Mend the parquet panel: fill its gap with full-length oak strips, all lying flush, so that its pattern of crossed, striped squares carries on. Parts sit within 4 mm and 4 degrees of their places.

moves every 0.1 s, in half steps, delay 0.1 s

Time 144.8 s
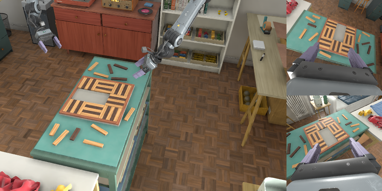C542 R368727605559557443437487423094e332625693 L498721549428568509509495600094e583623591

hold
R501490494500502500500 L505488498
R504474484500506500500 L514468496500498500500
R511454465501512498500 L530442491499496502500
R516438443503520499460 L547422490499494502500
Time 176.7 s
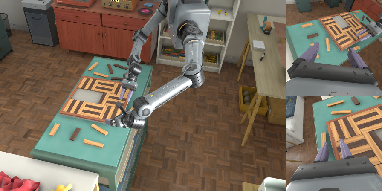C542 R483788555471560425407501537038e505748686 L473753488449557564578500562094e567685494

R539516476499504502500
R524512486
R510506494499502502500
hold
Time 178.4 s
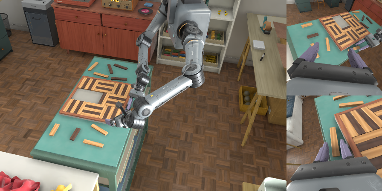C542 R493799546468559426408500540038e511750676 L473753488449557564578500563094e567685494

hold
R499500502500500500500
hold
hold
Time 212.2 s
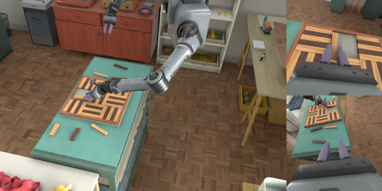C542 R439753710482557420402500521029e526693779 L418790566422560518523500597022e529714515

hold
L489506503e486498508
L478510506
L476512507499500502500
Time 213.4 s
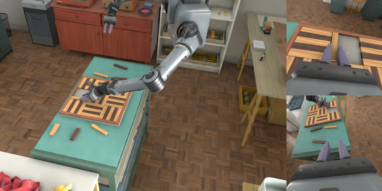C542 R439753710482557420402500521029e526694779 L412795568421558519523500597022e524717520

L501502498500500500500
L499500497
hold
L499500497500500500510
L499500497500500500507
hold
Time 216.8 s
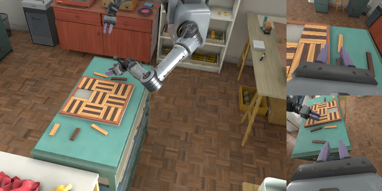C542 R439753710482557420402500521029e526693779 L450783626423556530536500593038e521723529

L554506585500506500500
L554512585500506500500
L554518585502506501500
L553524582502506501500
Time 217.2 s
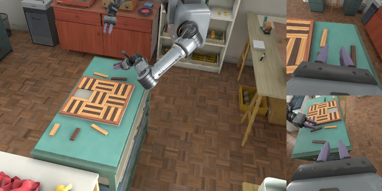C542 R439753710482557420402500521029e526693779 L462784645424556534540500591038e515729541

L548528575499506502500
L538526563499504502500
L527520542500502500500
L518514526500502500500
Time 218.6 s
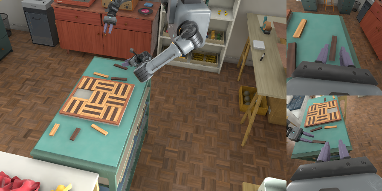C542 R439753710482557420402500521029e526693779 L474792665425555537545500589038e510734561

L493530505
L496526503
L497518501
L498510499
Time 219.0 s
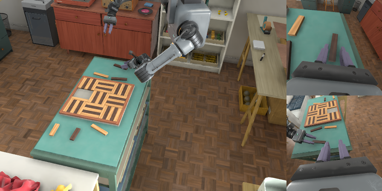C542 R439753710482557420402500521029e526693779 L473798666425555537545500589038e512736563

hold
hold
L500500500500502500479
hold
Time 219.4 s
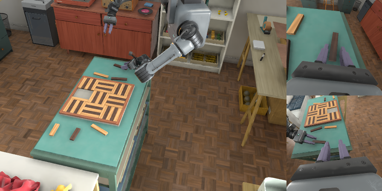C542 R439753710482557420402500521029e526693779 L473799666425555538545500589038e512736563

hold
hold
hold
hold
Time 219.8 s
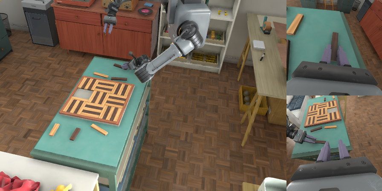C542 R439753710482557420402500521029e526693779 L473799666425555538546500589023e512736563

hold
L500500500500500500494
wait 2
L500482500
L500464500
L497448494500498500500
L492438486
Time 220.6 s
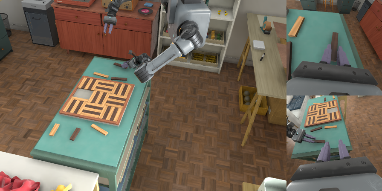C542 R439753710482557420402500521029e526693779 L473795666425555538546500589022e511735562

L481444469500498500500
L473460450499496497500
L462478433499496497500
L454494422501494498500
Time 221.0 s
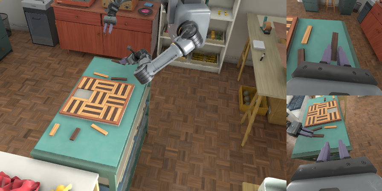C542 R439753710482557420402500521029e526693779 L469784659425556536544500590022e512732553

L451500415500494500500
L452500414498494499500
L450500413499494497500
L450500413499494497500
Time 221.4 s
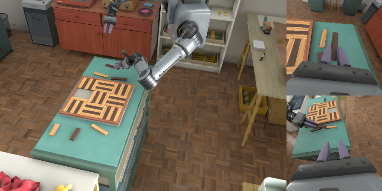C542 R439753710482557420402500521029e526693779 L458783641424556533540500592022e518729538

L450500413498494499500
L449500414498494499500
L449500414499494497500
L450500413499494497500
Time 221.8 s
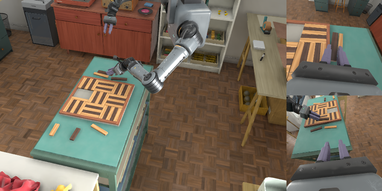C542 R439753710482557420402500521029e526693779 L447783622424558529535500594022e523724526

L450500413499492497500
L450500413499492497500
L450504413499494497500
L450508413498494499500
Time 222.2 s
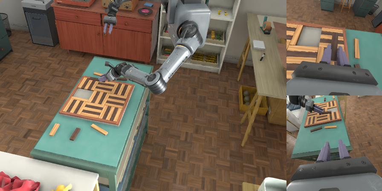C542 R439753710482557420402500521029e526693779 L436783602423560524530500595022e527719519

L450516413498494499500
L453520416499494497500
L458522424501494498500
L464522437500496500500
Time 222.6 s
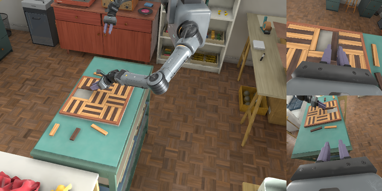C542 R439753710482557420402500521029e526693779 L425786583423561520526500597022e529717517

L476520457498496499500
L486512476
L494506490
hold
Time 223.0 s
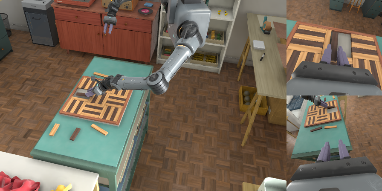C542 R439753710482557420402500521029e526693779 L419790573423562518523500597022e529717517

hold
L500500500
hold
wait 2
L486504504
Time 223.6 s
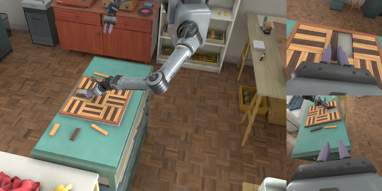C542 R439753710482557420402500521029e526693779 L419790572423562518523501597022e529717517

L476510507
L474512506502500501500
L482512504501500503500
L489512503
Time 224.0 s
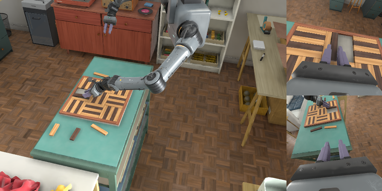C542 R439753710482557420402500521029e526693779 L414792573423561519523500597022e526718520

L492508502501500503500
L496506500
L499506497501500503500
L500506496
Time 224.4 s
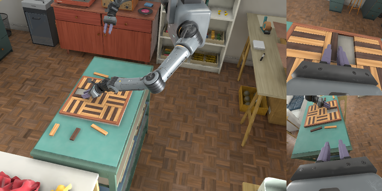C542 R439753710482557420402500521029e526693779 L413794573422560519523500597022e525720522

L498502495
hold
L499500497
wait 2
L499500497499500502510
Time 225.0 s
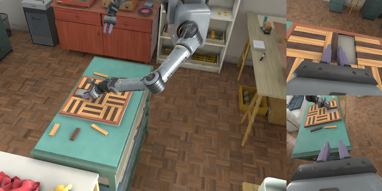C542 R439753710482557420402500521029e526693779 L413795573422559519523500597022e525720522

L499500497499500502507
hold
hold
hold
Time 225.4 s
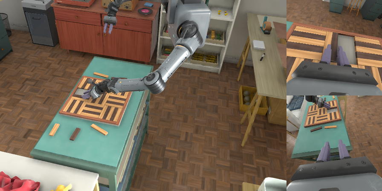C542 R439753710482557420402500521029e526693779 L413795573421559519523500597029e525720522

hold
hold
hold
L500500500
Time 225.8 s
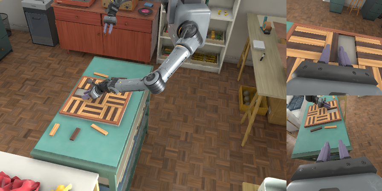C542 R439753710482557420402500521029e526693779 L413795573421559519523501597029e525720522

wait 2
L501488498
L504474493500502500500
L512462479500504500500
L521456462500506500509
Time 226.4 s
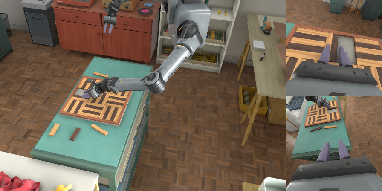C542 R439753710482557420402500521029e526693779 L413792572421559519524500597029e526719520

L532460442500508500500
L541472427502510501500
L545484420501512503500
L548494417501514503500
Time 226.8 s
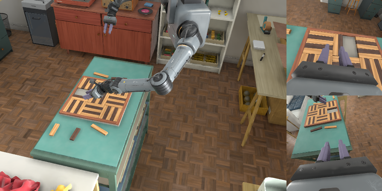C542 R439753710482557420402500521029e526693779 L420784560422558524529500596039e535712510

L548500417502514501500e554470464
L548502414502512501500e549472470
L548500414501512503500
L549502415501514503500
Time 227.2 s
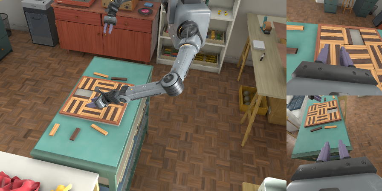C542 R439753710482557420402500521029e526694779 L429783544424557531538500593038e547706502

L549506415502514501500
L547510416502512501500
L547518416501512503500
L548524419501512503500
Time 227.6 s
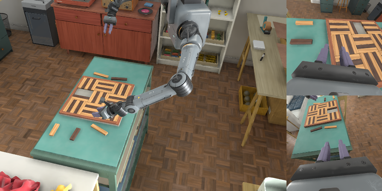C542 R439753710482557420402500521029e526693779 L442784523427555540548500588038e557703498

L542526425502512501500
L535524437502510501500
L523518458502506501500
L515516477500504500500
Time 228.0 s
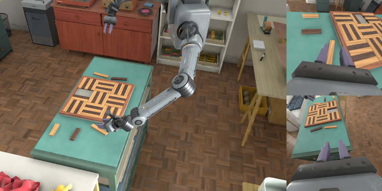C542 R439753710482557420402500521029e526694779 L450789507430554546554500584038e559704498

L506508490
hold
hold
hold
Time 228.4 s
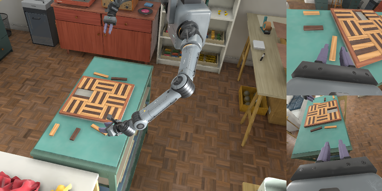C542 R439753710482557420402500521029e526694779 L453791503431554548557500582038e558705499

hold
L496508503
L493516505
L492524507
L493530505
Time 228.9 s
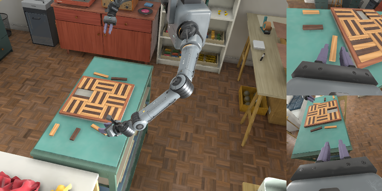C542 R439753710482557420402500521029e526694779 L452794503431554548557500582038e557707499

L496526503
L497518501
L498510499
hold
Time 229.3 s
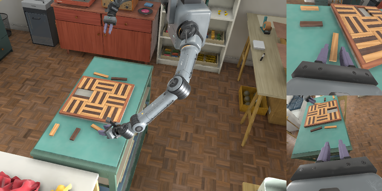C542 R439753710482557420402500521029e526694779 L451799504431554548557500582038e554710501

hold
L501500498500498500479
hold
L502500501500500500500
hold
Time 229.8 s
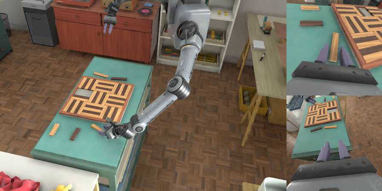C542 R439753710482557420402500521029e526694779 L451799504430554547556500583038e554711501

hold
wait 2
L498500499500500500494
hold
L500500500
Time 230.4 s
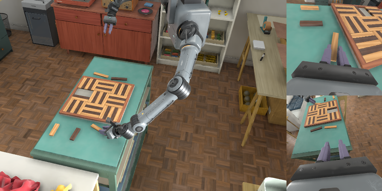C542 R439753710482557420402500521029e526694779 L451799504430554547556500583022e554711501

hold
L500498500
L500484500
L500466500
L497448505
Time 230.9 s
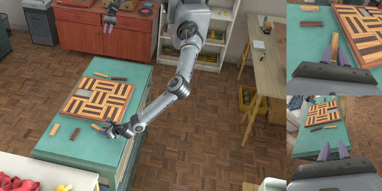C542 R439753710482557420402500521029e526694779 L451798504430554547556500583022e555710501

L495440513500498500500
L488446530500496500500
L480460548501494498500
L471478569499490497500
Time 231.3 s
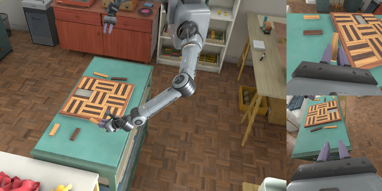C542 R439753710482557420402500521029e526694779 L450787506430554546555500584022e560703498

L466494582498488499500
L465500588498488499500e478504506
L465500588499486497500e470508509
L464500585499486497500e466512511
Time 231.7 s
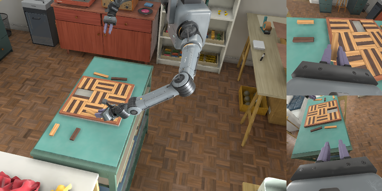C542 R439753710482557420402500521029e526693779 L443783524427555539547500588022e558702498

L466500586499488497500
L466498586499488497500
L463500587499486497500
L463504587499486497500
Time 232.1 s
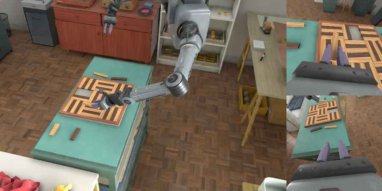C542 R439753710482557420402500521029e526693779 L435783543424557531538500592022e550705501

L465510588499488497500
L466516586499488497500
L467520584499486497500
L469520576498488499500
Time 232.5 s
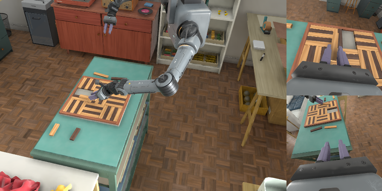C542 R439753710482557420402500521029e526693779 L427785563423559524529499596022e538712508

L474520563498490499500
L483516543
L491510525500496500500
L497506510
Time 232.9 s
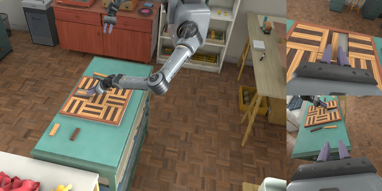C542 R439753710482557420402500521029e526693779 L421789577422560517522500598022e529718517

hold
L500500500
Le496492500
hold
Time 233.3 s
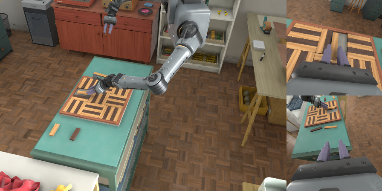C542 R439753710482557420402500521029e526693779 L420790578422560516521500598022e528719519

hold
hold
L487504502
L475510504
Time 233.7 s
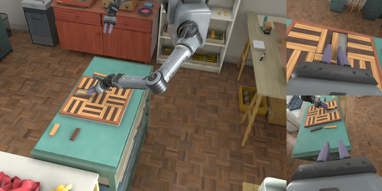C542 R439753710482557420402500521029e526693779 L420790578422560516521500598022e528718519

L474512506
L481512505
L489510503
L492508502501500503500
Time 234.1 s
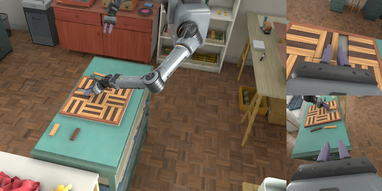C542 R439753710482557420402500521029e526693779 L415793579422560517521500598022e524720522

L496508500
L501508498501500503500
L500504496
L499502493
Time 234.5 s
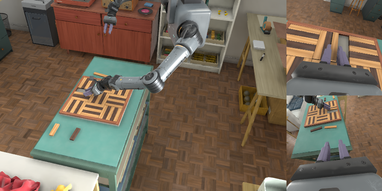C542 R439753710482557420402500521029e526693779 L414794579421559517521500598022e524721524

L498502495
hold
hold
hold
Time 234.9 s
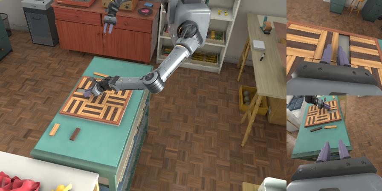C542 R439753710482557420402500521029e526693779 L414795579421558517521500598022e524721523

hold
L499500497500500500510
L499500497500500500507
hold
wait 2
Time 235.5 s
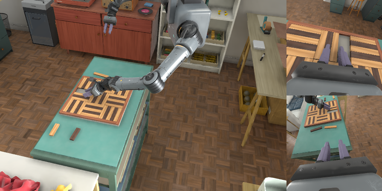C542 R439753710482557420402500521029e526693779 L414795578421558517521499598030e524721523

hold
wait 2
L502488501
L502476501
L498464499
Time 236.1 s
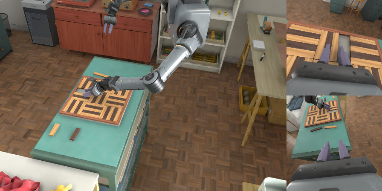C542 R439753710482557420402500521029e526693779 L414794578421558517521500598029e524720523

L498458499
L500462500
L500472500
L500484500
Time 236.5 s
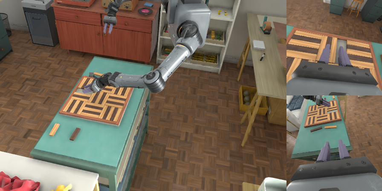C542 R439753710482557420402500521029e526693779 L414786578421558517521500598029e525717520

hold
hold
hold
B496498500
B484494499
